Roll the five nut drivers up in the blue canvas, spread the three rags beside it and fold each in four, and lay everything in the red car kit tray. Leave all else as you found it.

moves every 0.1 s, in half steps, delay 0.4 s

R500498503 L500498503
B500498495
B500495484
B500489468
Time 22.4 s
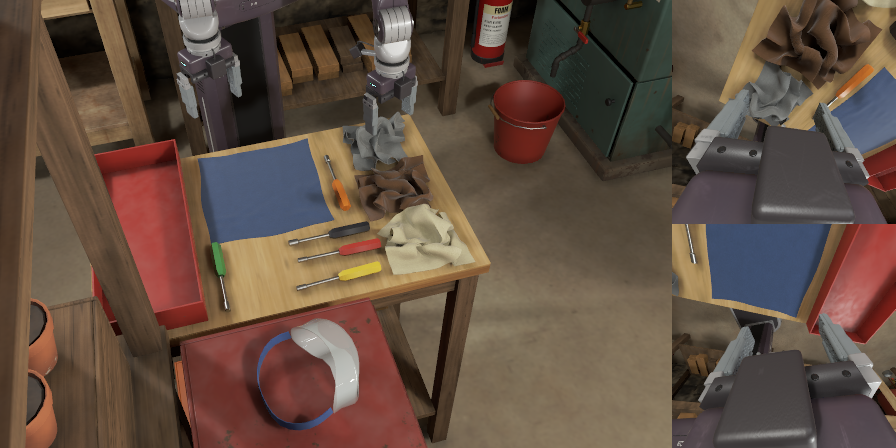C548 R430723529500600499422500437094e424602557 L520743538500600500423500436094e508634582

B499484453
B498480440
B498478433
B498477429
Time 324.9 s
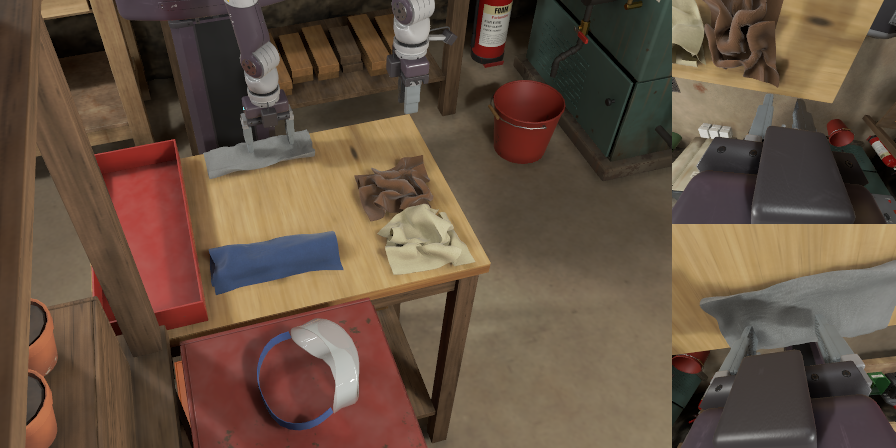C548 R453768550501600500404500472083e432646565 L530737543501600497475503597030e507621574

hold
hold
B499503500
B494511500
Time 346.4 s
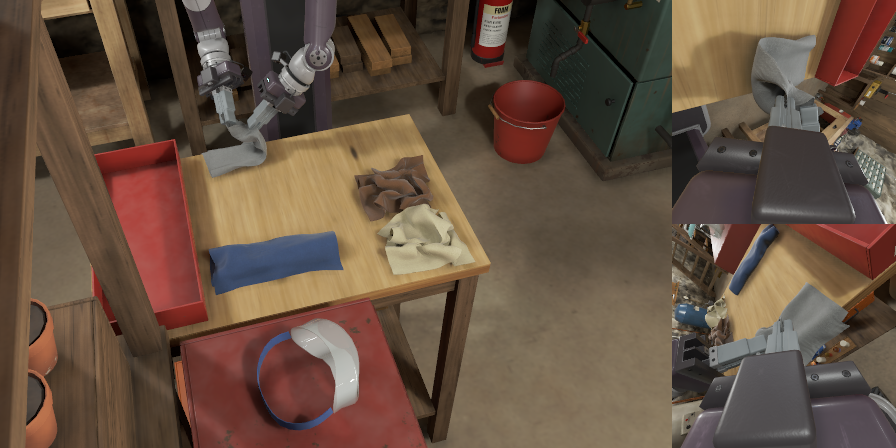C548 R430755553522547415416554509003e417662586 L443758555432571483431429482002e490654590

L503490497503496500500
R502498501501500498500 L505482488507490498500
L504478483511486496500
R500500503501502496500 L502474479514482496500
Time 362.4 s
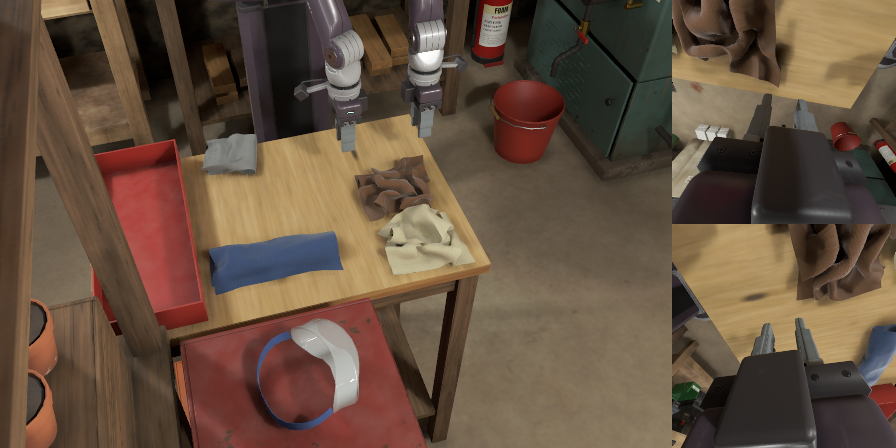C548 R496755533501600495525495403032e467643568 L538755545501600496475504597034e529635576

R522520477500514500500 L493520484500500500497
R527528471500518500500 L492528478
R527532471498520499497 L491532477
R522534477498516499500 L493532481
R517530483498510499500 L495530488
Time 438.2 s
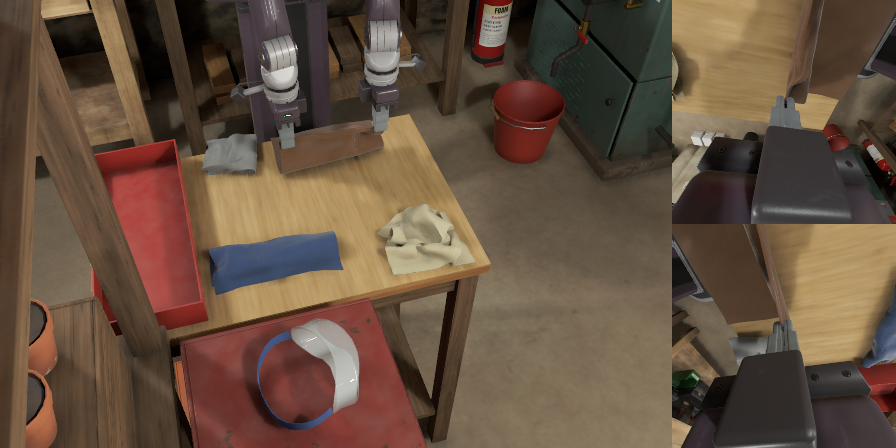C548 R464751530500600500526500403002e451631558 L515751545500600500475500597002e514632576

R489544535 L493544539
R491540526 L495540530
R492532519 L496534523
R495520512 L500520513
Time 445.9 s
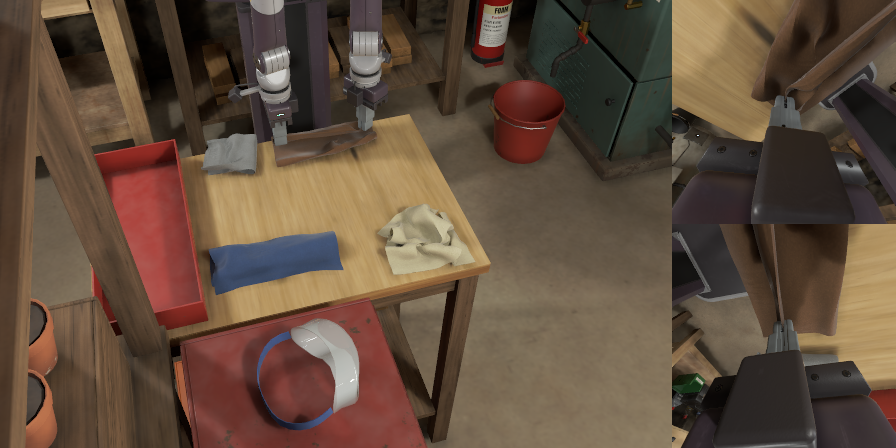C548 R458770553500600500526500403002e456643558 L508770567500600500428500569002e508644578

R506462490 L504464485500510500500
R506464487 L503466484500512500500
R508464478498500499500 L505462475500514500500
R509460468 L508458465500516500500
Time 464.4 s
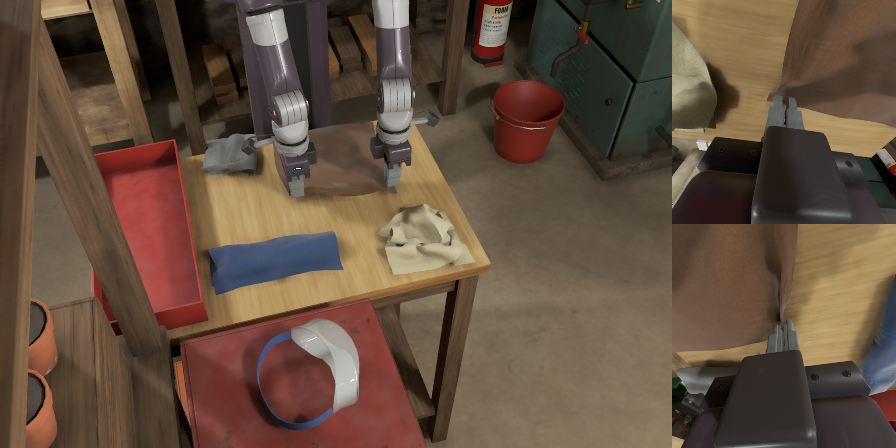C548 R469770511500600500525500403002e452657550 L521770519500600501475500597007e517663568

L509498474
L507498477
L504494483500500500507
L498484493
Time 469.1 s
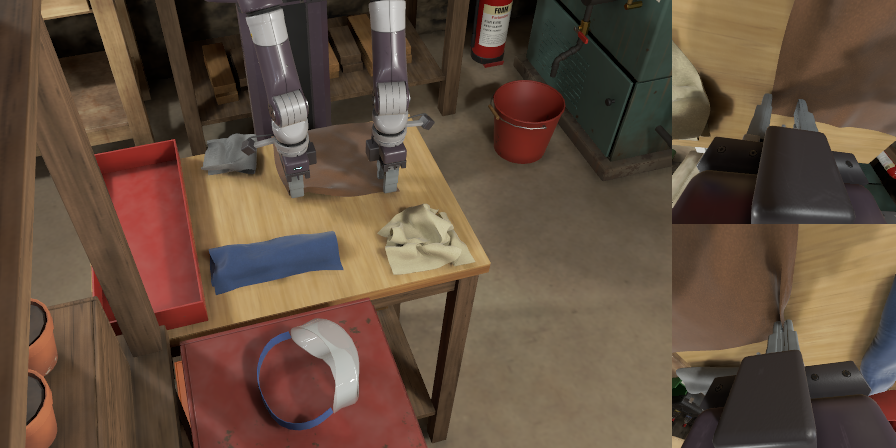C548 R469770511500600500525500403002e452657550 L519772520499600501475499597034e516664568

hold
hold
L500502503
L500504503
hold
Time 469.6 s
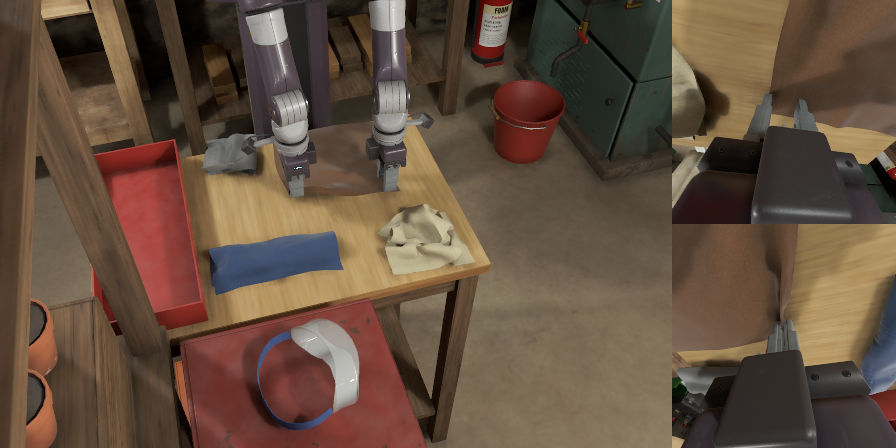C548 R469770511500600500525500403002e452657550 L519772521500600500475500597034e516664568

L500504503
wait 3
L500506503
hold
L500506503500500500496
hold
L499504504
L499506504500500500497
hold
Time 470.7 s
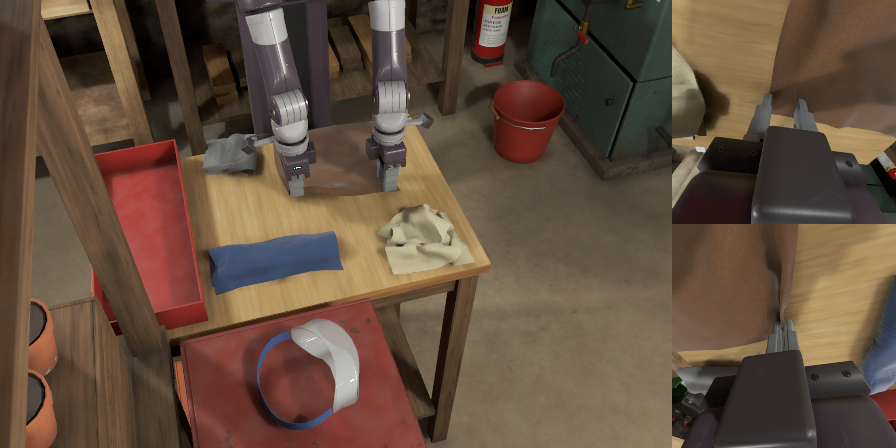C548 R469770511500600500525500403002e452657550 L519772521500600500475500597034e516664568

hold
L500504503502500501497
hold
L499506504500500500496
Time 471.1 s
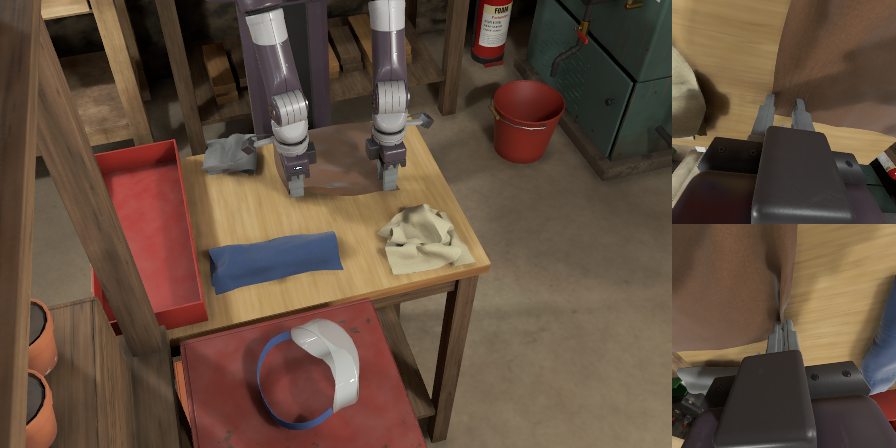C548 R469770511500600500525500403002e452657550 L519772521500600500475500597027e516664568

hold
L499506504
hold
L499506504502500501496
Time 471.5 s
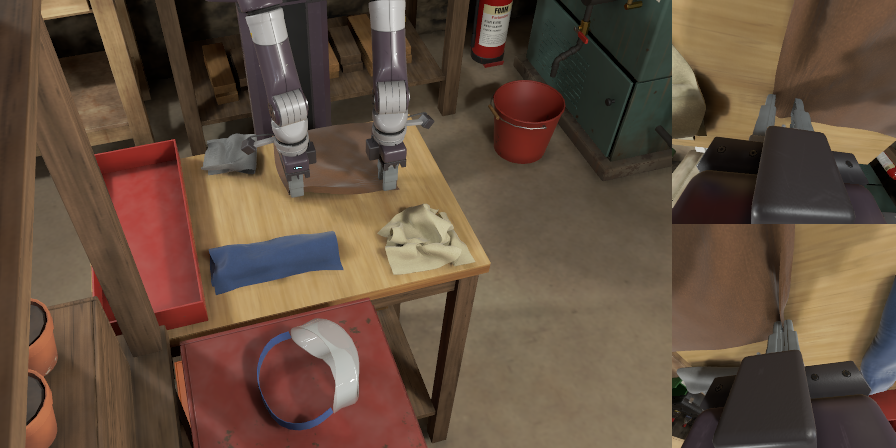C548 R469770511500600500525500403002e452657550 L519772521500600500475500597025e516664568

hold
L499506504500500500497
hold
L499506504500500500497
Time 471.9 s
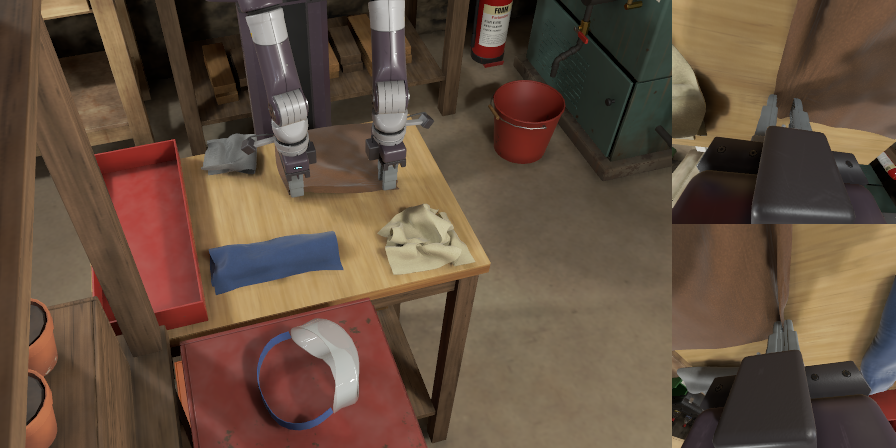C548 R469770511500600500525500403002e452657550 L519772521500600500475500597018e516664568

hold
hold
hold
L499506504502500501496
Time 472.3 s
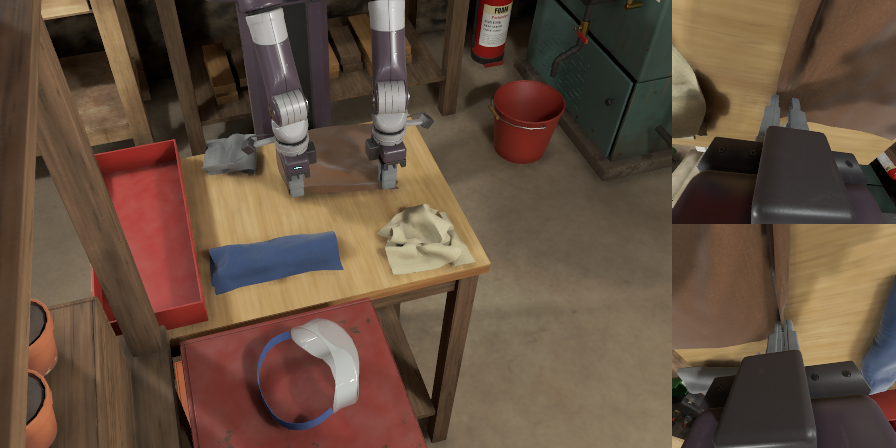C548 R469770511500600500525500403002e452657550 L519772521500600500474500597013e516664568

hold
hold
hold
L500506506500500500497
L500506506500500500505
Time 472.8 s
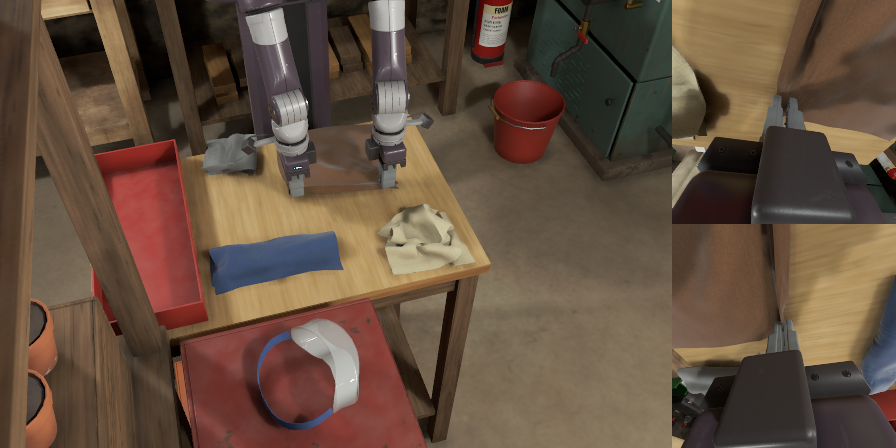C548 R469770511500600500525500403002e452657550 L519772521500600500474500597009e516664568

hold
hold
L499506504500502500497
hold
hold
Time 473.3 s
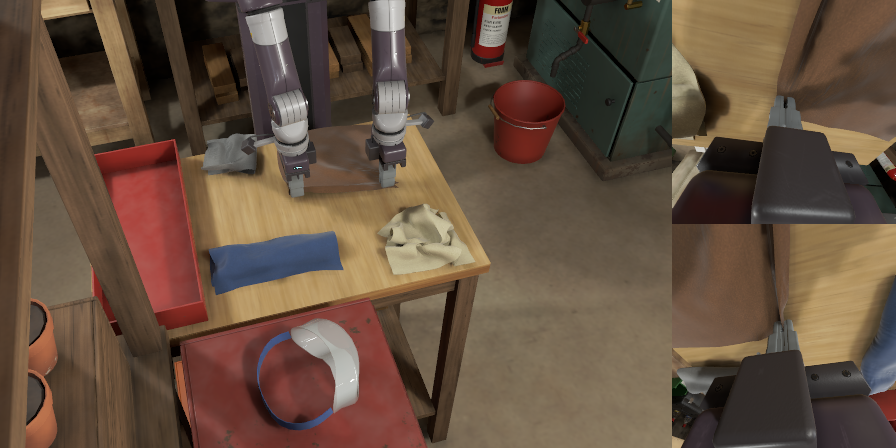C548 R469770511500600500525500403002e452657550 L519772521500600500474500597004e516664568

hold
hold
hold
hold
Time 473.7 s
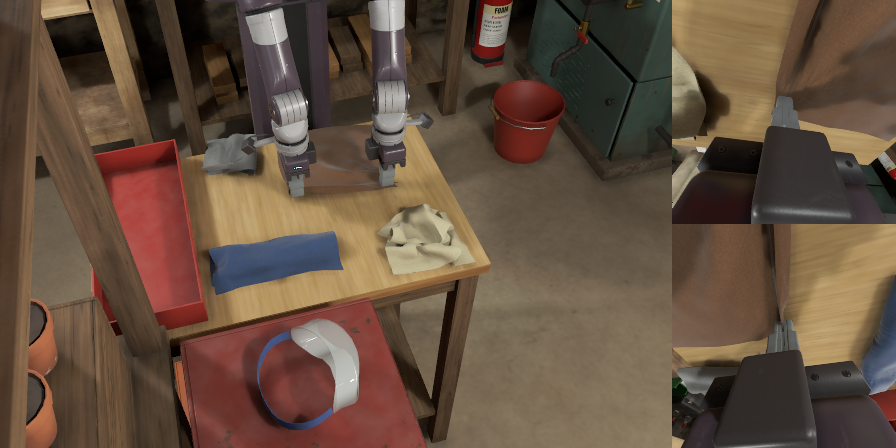C548 R469770511500600500525500403002e452657550 L519772521500600500475500597000e516664568

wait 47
L502504504502500501508
L502502504502500501514
L500498503
L500492503500500500511
L500482500
L500472497500500500511
L500470497
L501472496
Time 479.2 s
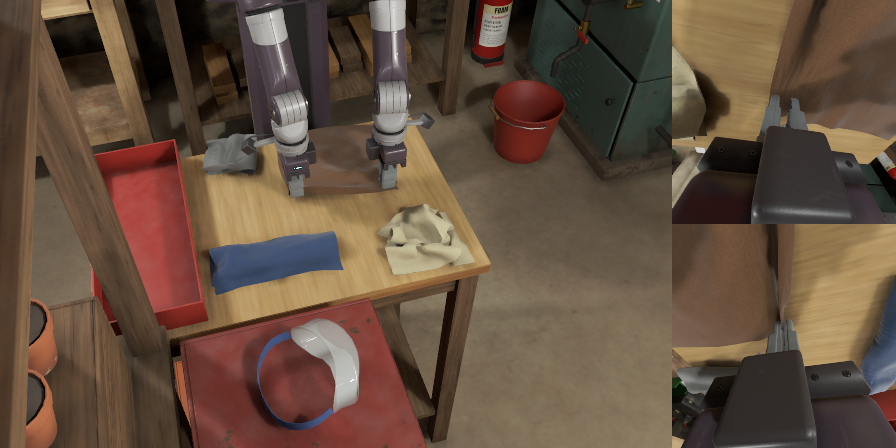C548 R469770511500600500525500403002e452657550 L519772521499600500475499597014e516664568

L503484497
hold
L499498502
hold
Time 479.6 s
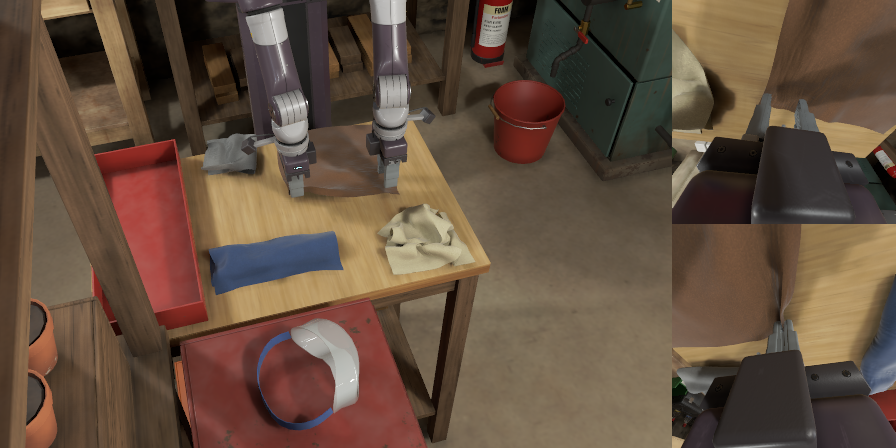C548 R469770511500600500525500403002e452657550 L519768520499600500475499597036e516660568

hold
L500498503
L503500497500506500500
L508504488501520498500
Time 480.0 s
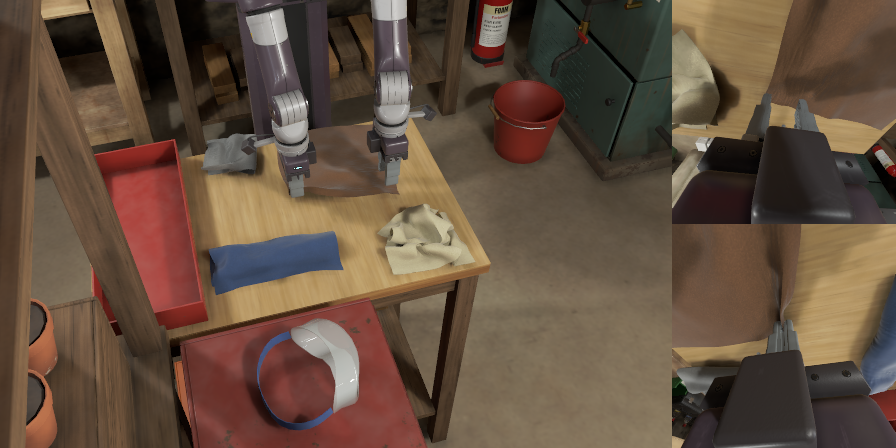C548 R469770511500600500525500403002e452657550 L519766520499600501475499597036e516659568

L511508483504528498500
L510512485506526500500
L508514491503520500500
L503516497
L500514500
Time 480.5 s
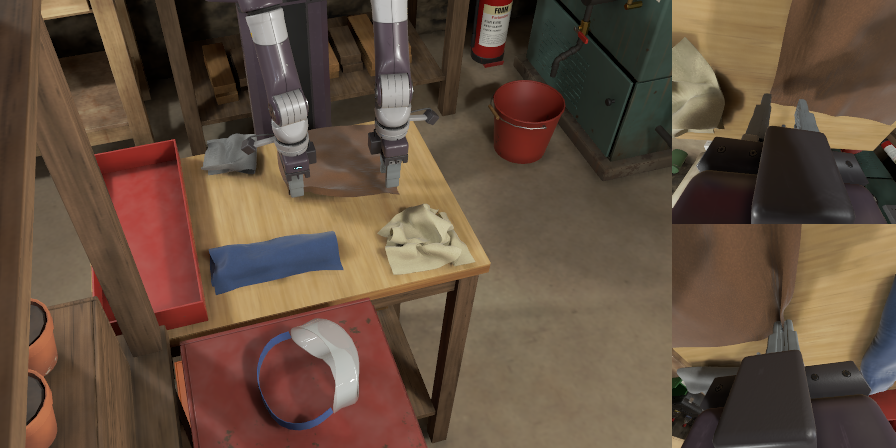C548 R469770511500600500525500403002e452657550 L520767518500600502484498599036e516661568

L499512502
L500508503
L500504503
L500500503
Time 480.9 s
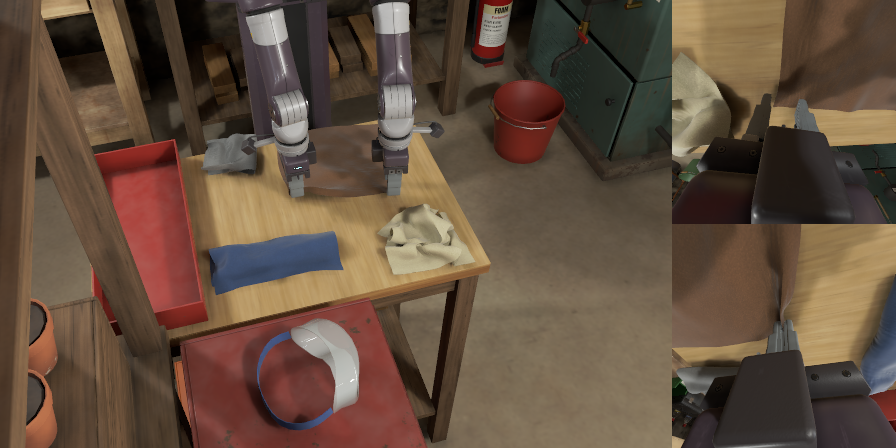C548 R469770511500600500525500403002e452657550 L522770516500600504496496600036e517668567

hold
hold
L500500503
L500502503
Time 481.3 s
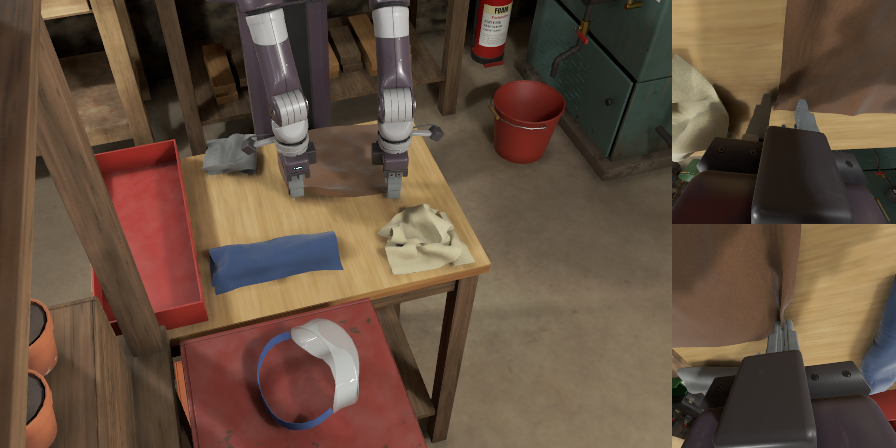C548 R469770511500600500525500403002e452657550 L522772516500600504495496600036e517670567

L500504503
L499506502
L499506502
hold
hold
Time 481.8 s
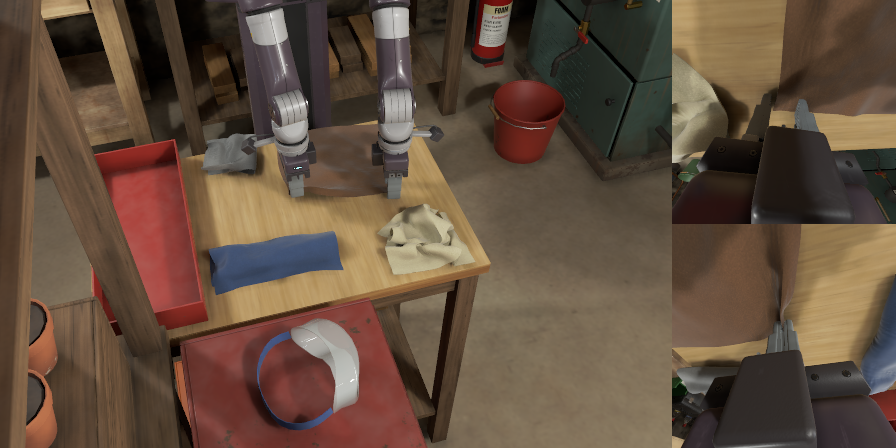C548 R469770511500600500525500403002e452657550 L522772516500600504495496600036e517670567

hold
hold
hold
L499504502497500500500
hold
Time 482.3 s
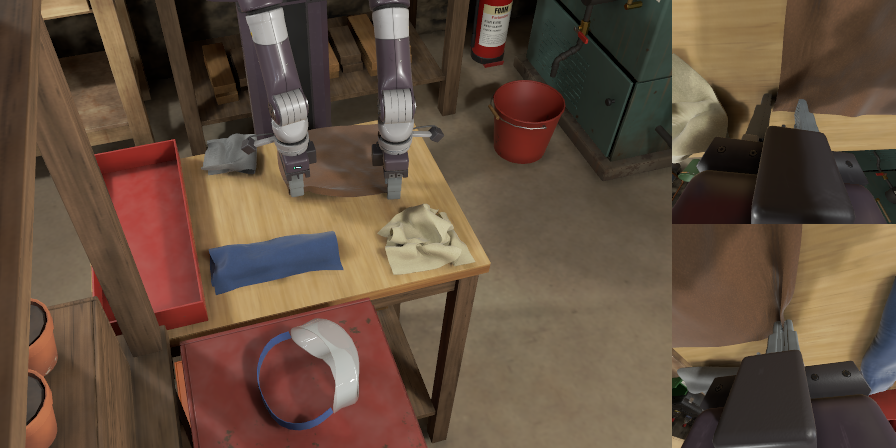C548 R469770511500600500525500403002e452657550 L522773516500600503495497600035e517671567

L500504503500500500500
L499504504
hold
hold
hold
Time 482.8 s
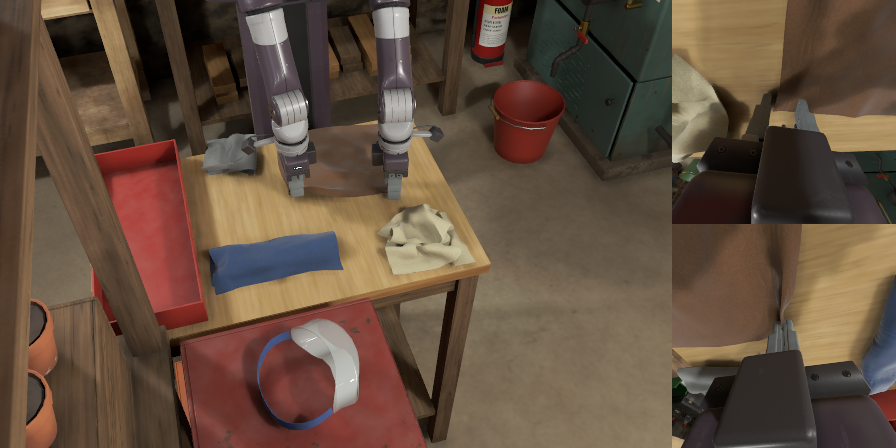C548 R469770511500600500525500403002e452657550 L522773516500600502496498600036e517670567

L499506504
L499506504500500500495
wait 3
L499506502498500499496
hold
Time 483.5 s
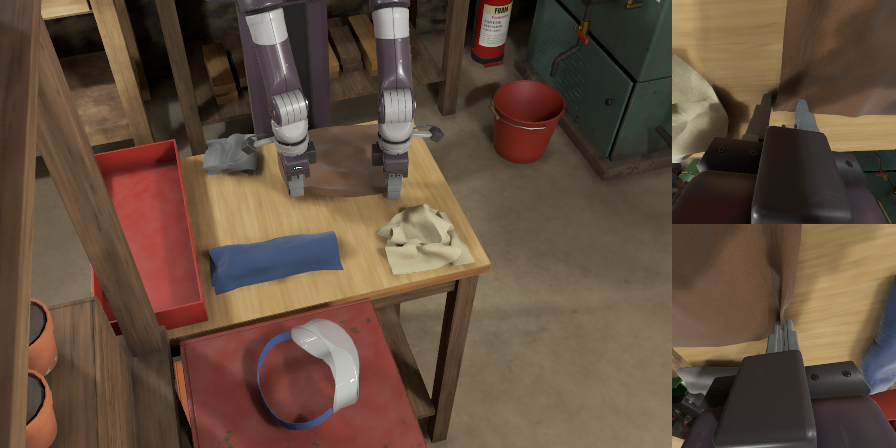C548 R469770511500600500525500403002e452657550 L522773516500600503496497600031e517671567

hold
hold
L500506503499500502495
hold
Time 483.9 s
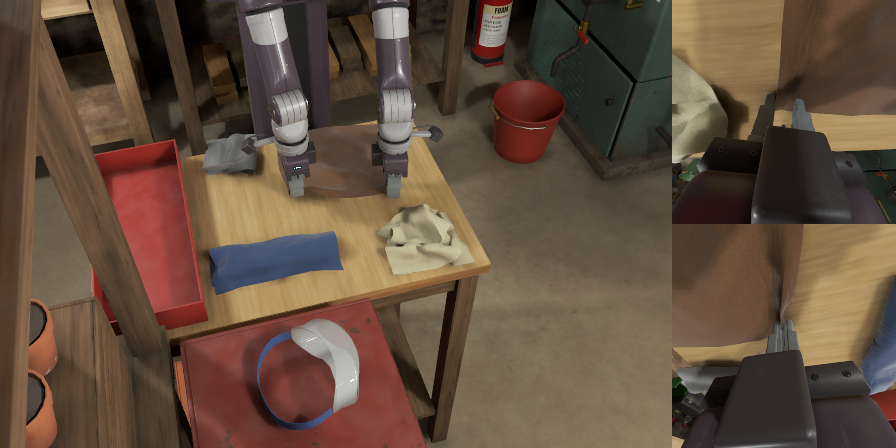C548 R469770511500600500525500403002e452657550 L522773516501600503496497600027e517671567

hold
hold
L500504503500500500495
L500506503
hold
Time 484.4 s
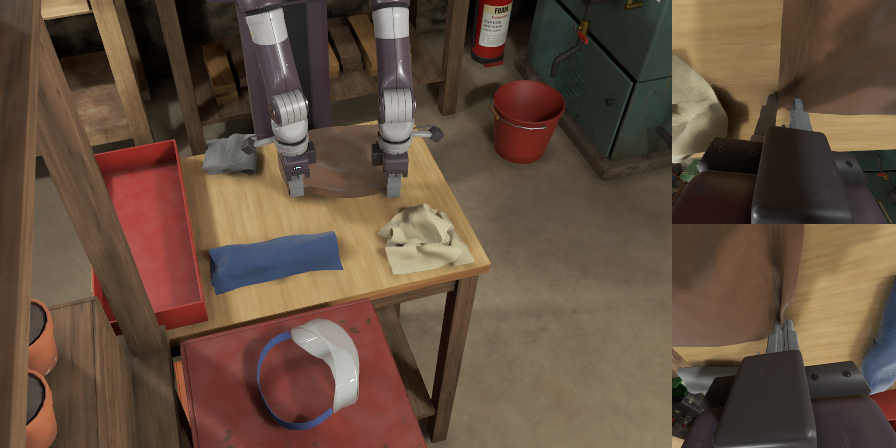C548 R469770511500600500525500403002e452657550 L522773516500600503496497600023e517671567

hold
L500506503498500499496
hold
L499504502500498500497
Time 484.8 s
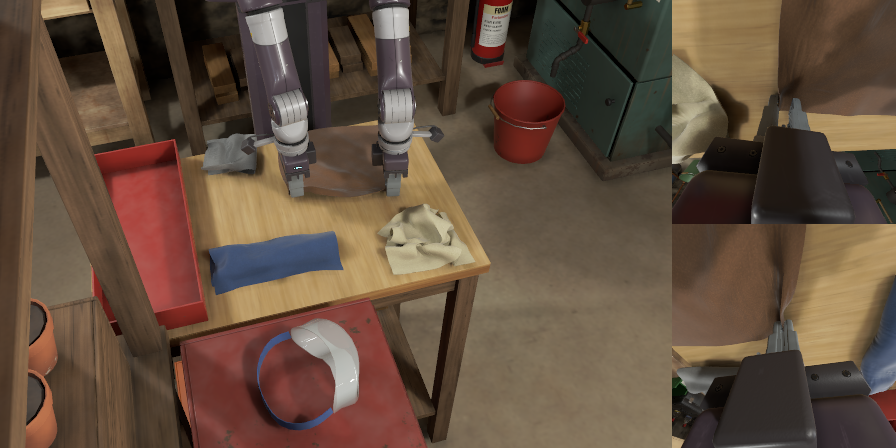C548 R469770511500600500525500403002e452657550 L522773516500600503496497600018e517671567

L500506503
L500506503500500500497
hold
L500506503500500500496
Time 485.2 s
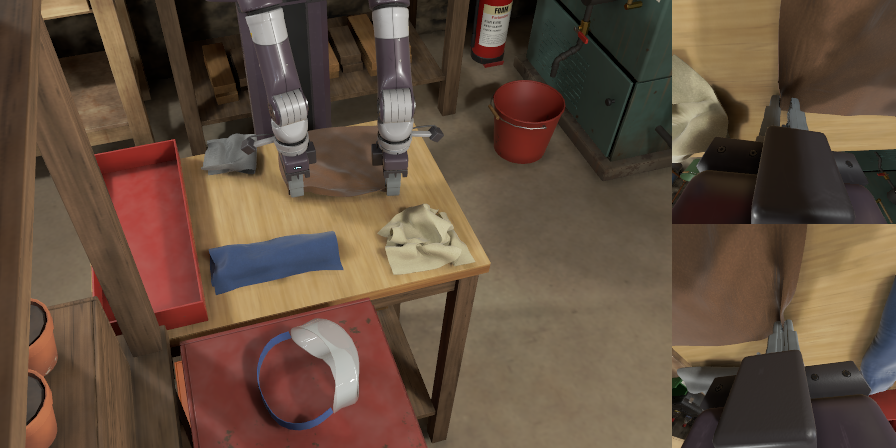C548 R469770511500600500525500403002e452657550 L522773516500600503496497600013e517671567

hold
hold
L499506504
L499506504498500499497
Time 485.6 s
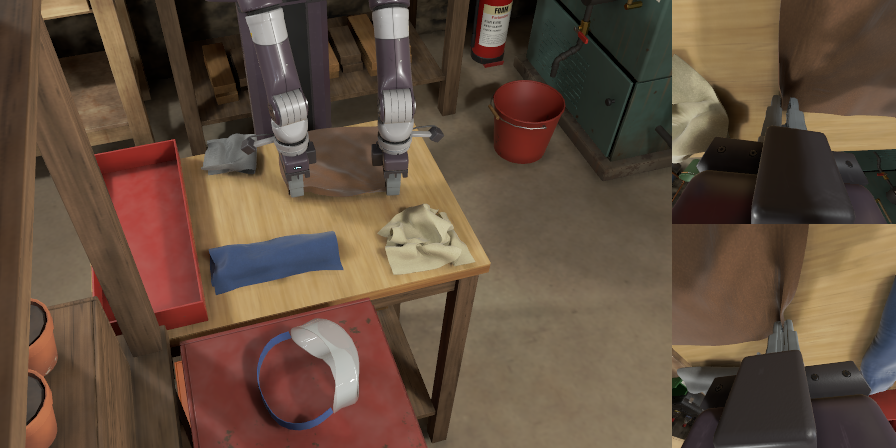C548 R469770511500600500525500403002e452657550 L522772516500600503496497600009e517671567

L500506506498500499497
L500508506500500500500
L502508504500500500497
L502506504
hold
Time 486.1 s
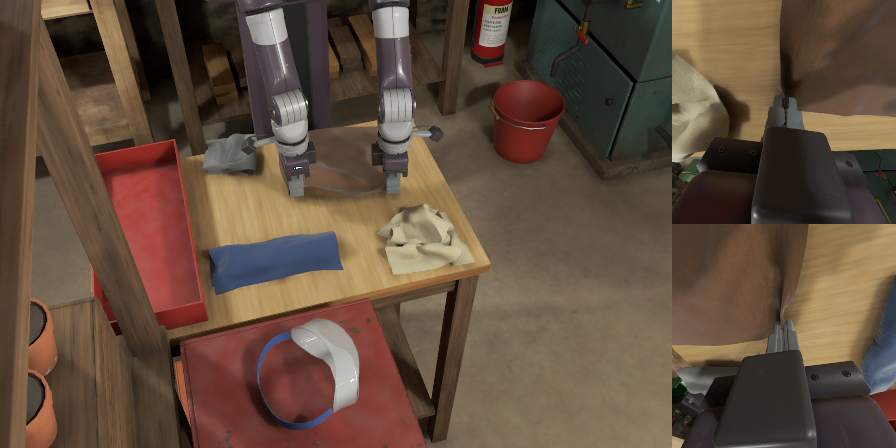C548 R469770511500600500525500403002e452657550 L521772515500600503495497600007e517670567

hold
L502512504500500500497
hold
hold
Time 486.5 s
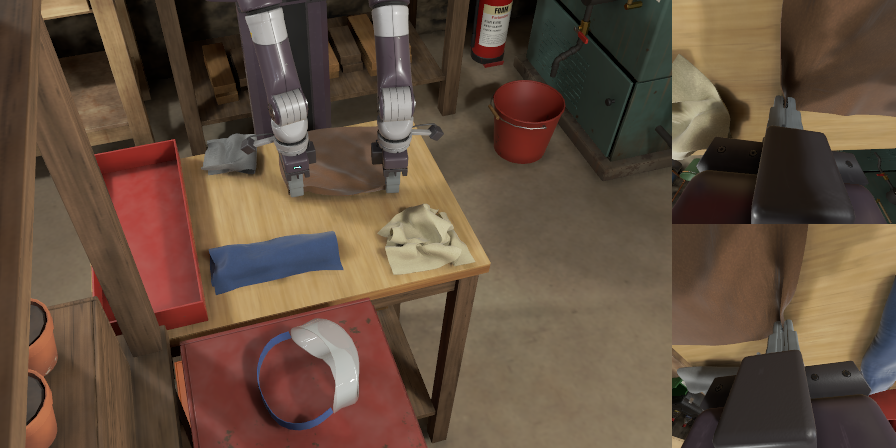C548 R469770511500600500525500403002e452657550 L521771516500600502495498600004e517670567

hold
R500492503500502500500 L499498507500498500500
R500486506500506500500 L499488510498496499500
R499478510500510500500 L500476513497496500500
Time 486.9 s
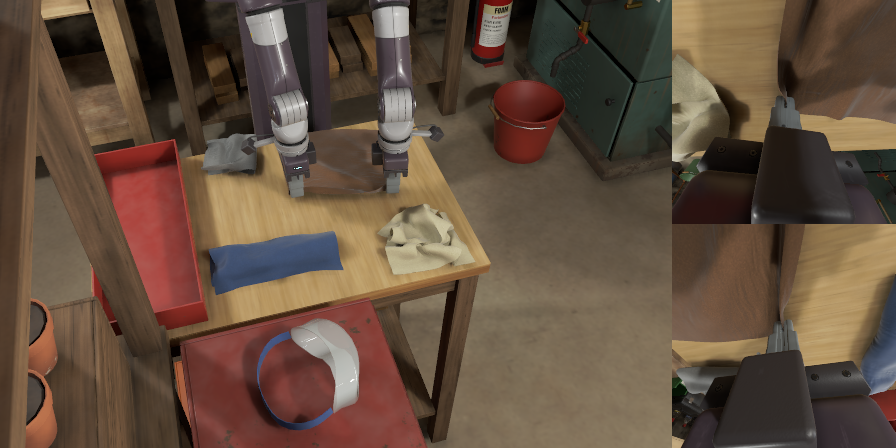C548 R469770511500600500525500403002e452657550 L522772515500600502496498600002e517670567

R500470513500510500500 L497466516497496500500
R500468518500510500500 L497460519497494500500
R500466521500510500500 L498458524
R497460531500508500500 L496454536500496500500
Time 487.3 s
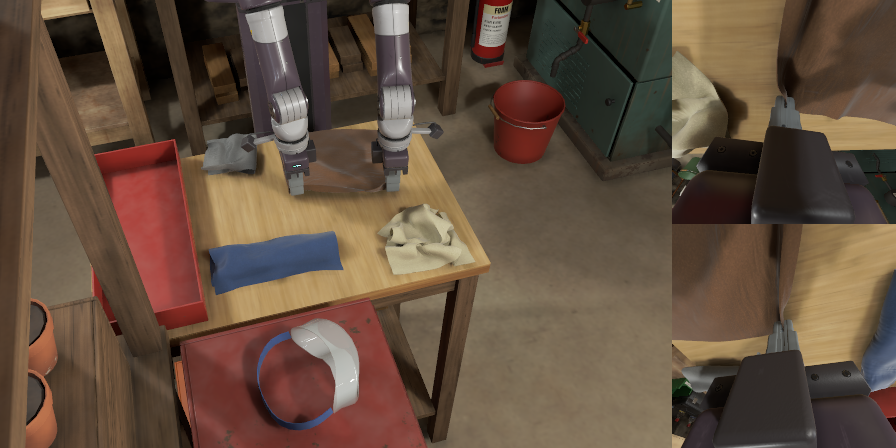C548 R469769511500600500522500402002e452656550 L522771516500600501494499600002e517668567

R495454546502506501500 L494450547
R492456553502504501500 L495452553502496501500
R493464549502504501500 L496460549
R495478530 L497476531
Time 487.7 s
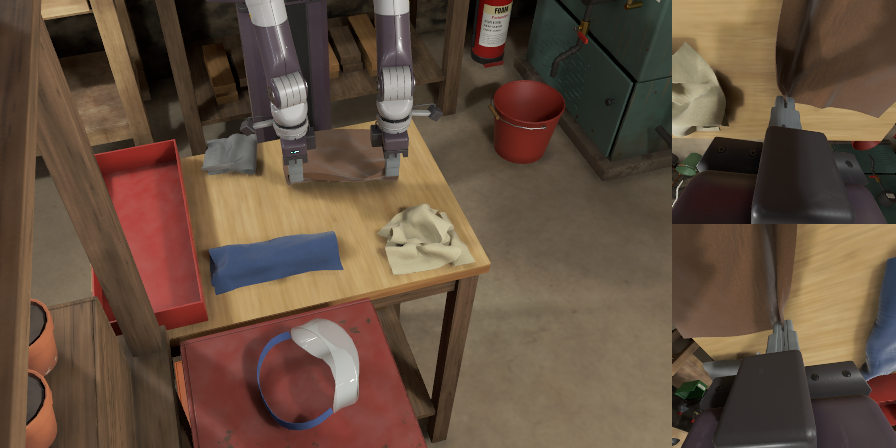C548 R469762515500600499515499401002e452648552 L521763521500600499491501600002e517657569

hold
L499500502
hold
hold
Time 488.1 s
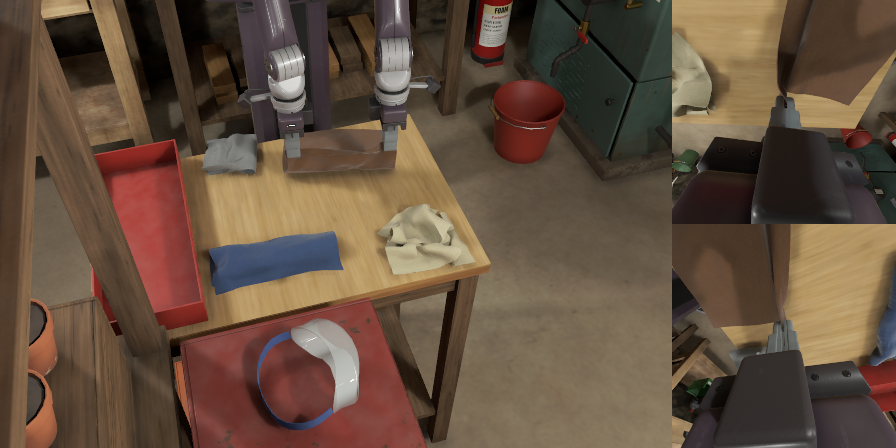C548 R468753525500600500512500401002e453637556 L520753531500600499489501599002e517642573

R499498504
R498498506 L499496504
R499498504
hold
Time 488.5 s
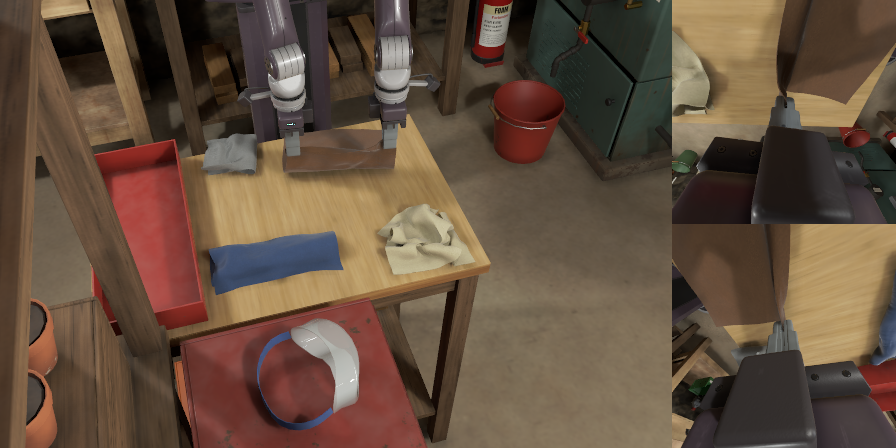C548 R468753525500600500511500401002e453636557 L520754531500600500489500599002e516641574

hold
R495492522498506499500 L496492515501504498500
R489484543498510499500 L492486528500510497500
R485482558500512500500 L491484539498512499500
R484486562500510500500 L491486545500510500500
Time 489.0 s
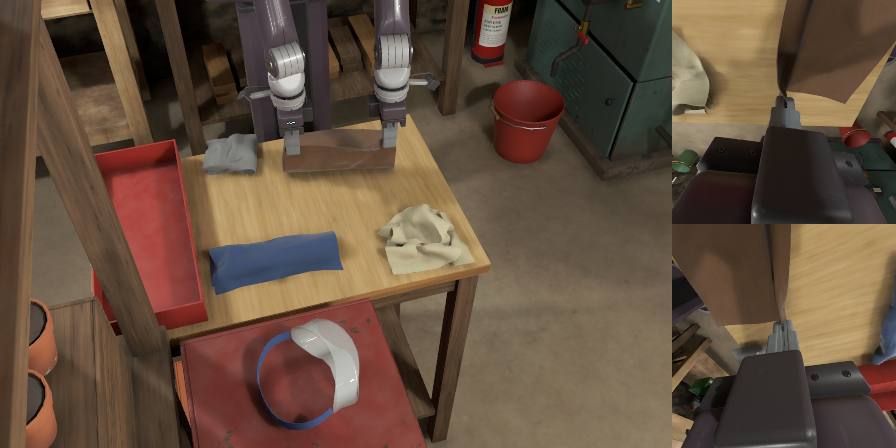C548 R468753526500600500512500401002e453635557 L520753531500600500489500599002e516641574

R489496559500506500500 L494496547
R493504555 L497506550
R497512550 L500512550
R498516548 L500516550
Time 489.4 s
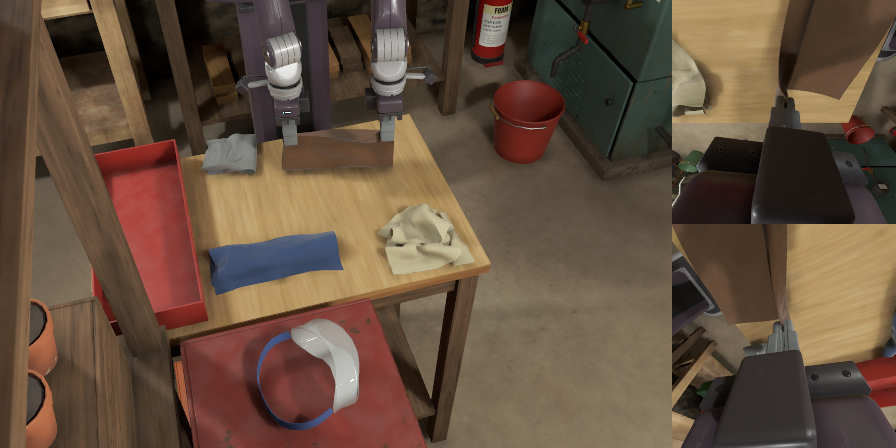C548 R466751533500600500506500400002e452630560 L519751536501600500494500600002e515637576

R497520544 L498520546
R496522539 L499524541
R497530534 L500530534
R498536530 L498536530
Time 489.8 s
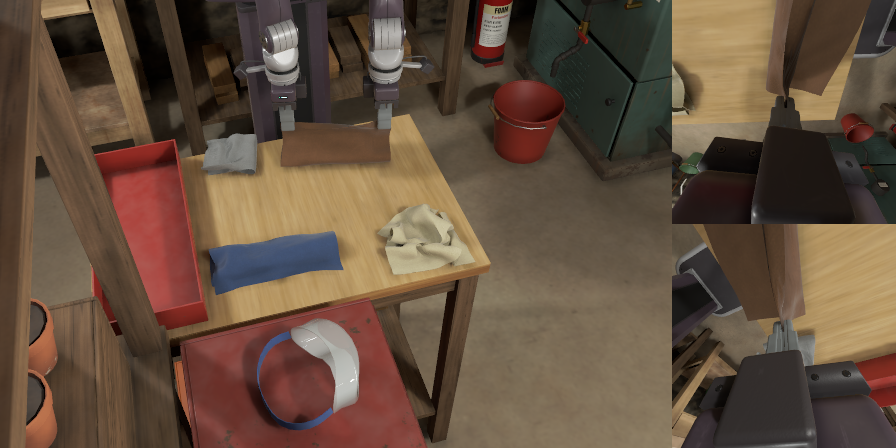C548 R465752545501600499503499400002e454628563 L518752546500600500497500600002e515633579

R498544524 L499542523
R499548517 L500548518
R499544507500500500500 L501546508
R498534499 L500536500
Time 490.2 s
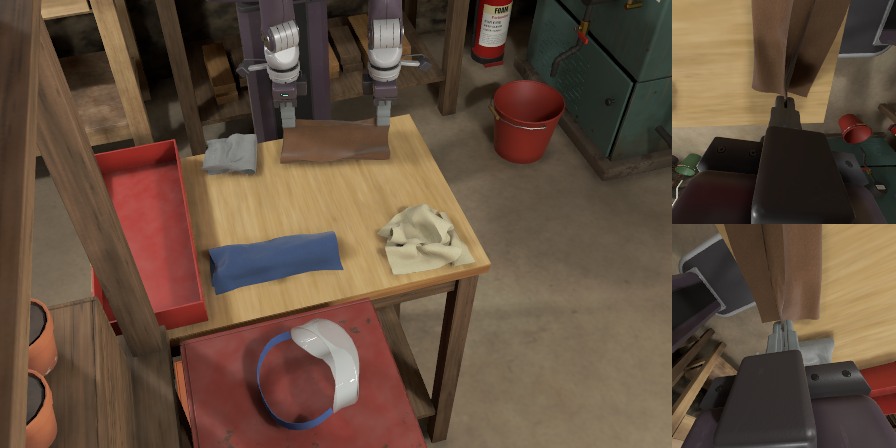C548 R465757553501600500503500400002e458632564 L518758555500600500497500600002e515636579

R498520499 L500518500
L500504500
hold
hold
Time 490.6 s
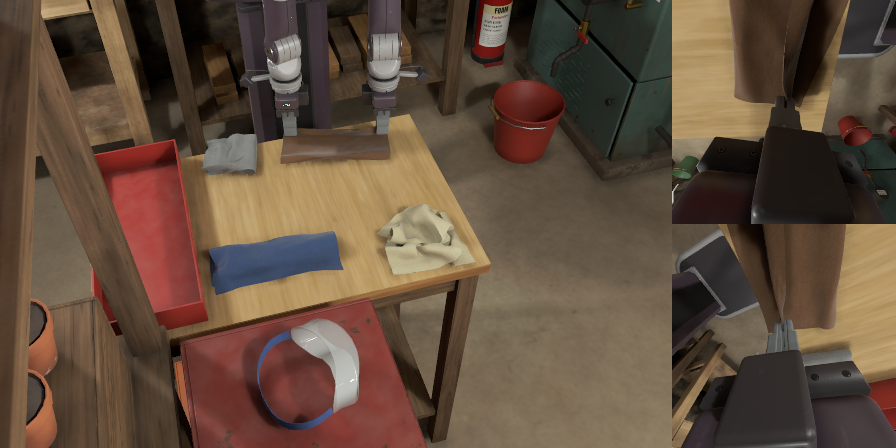C548 R465767556500600500503500400002e461641563 L517768558500600500497500600002e516644577

R499478489 L500478487
R498458475 L499458470
R497448466 L499446460
R498448462 L500446453
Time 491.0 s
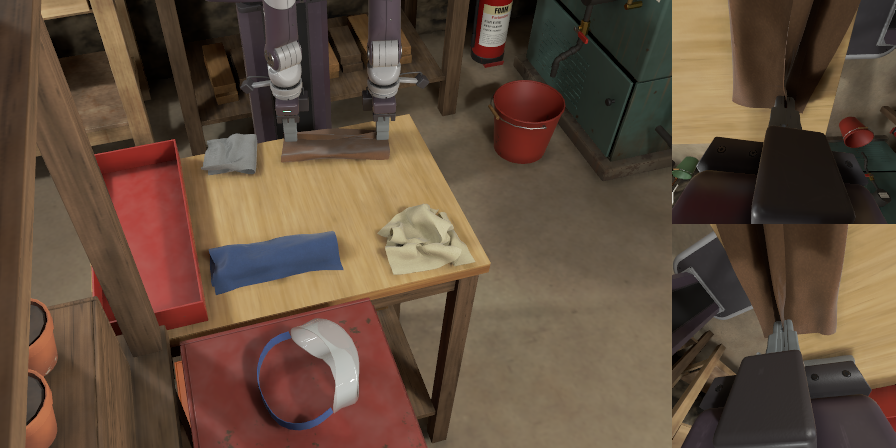C548 R465770556500600500503500400002e461644563 L517770558500600500497500600002e516646576

R502452454e482464490 L501452449e499486502
R501458449e491482492 L501458446e500486497
R501464446e482482490 L502462444e498494496
R501468446e488492495 L501466446e501496490
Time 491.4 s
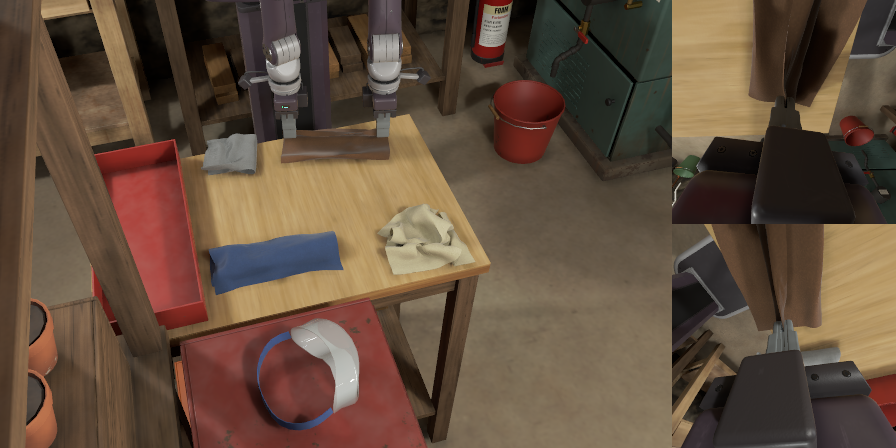C548 R464763551500600500503500400002e458637563 L518763552500600500497500600002e515641577

R501474456e486492491 L501472456e498498493
R499484473e494498495 L501484474e501502493
R501496496 L500496497
R500506516 L500506516
